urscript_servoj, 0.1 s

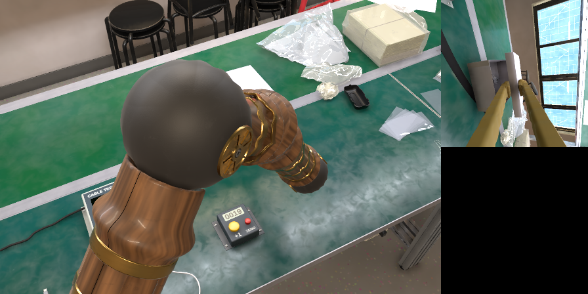R joints -27 39 108 108 59 122, 771 680 167, 7 95 -29, 2 29 96, 23. Camera 363 -54 994, 26 60 -76, 90 -43 -3
servoj([-0.4761, 0.6867, 1.8832, 1.8840, 1.0261, 2.1374])
rq_move(213)

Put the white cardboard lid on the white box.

servoj([-0.4769, 0.6980, 1.8821, 1.8914, 1.0301, 2.1255])
rq_move(236)
